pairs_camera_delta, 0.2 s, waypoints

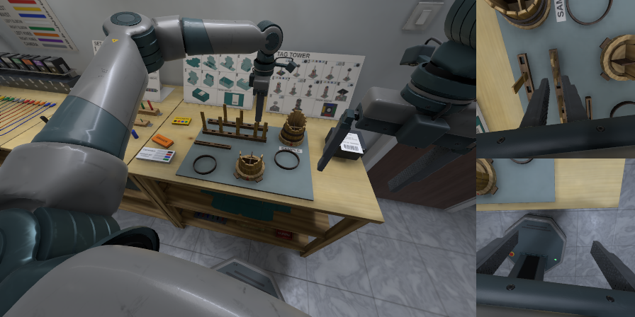R 250 32 334, 0 65 76, 93 28 -25, 128. L 84 -173 646, 0 65 76, -21 74 -64, 22. Base. Camera 520, 0 -65 -76

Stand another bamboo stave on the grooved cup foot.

R: rotation rx=+0.0 ry=+0.0 rz=+0.0 | L: position x=+1 y=+18 z=+21 rotation rx=+0.0 ry=+0.1 rz=+0.0 | base forward=+0 left=+0 turn_left=+0.0
